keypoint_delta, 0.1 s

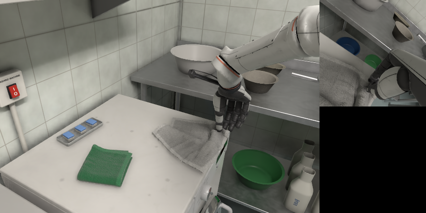R 234 503 763, -5 100 -9, 49 10 87, 0, tips 19 55 177, 25 76 179, 6 73 178, -18 70 173, -40 73 155. Camera 546, 1 49 87, 100 -2 0

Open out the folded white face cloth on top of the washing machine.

R500500500492499487507502513t502482500i504520500m500523501r499532502l499528501
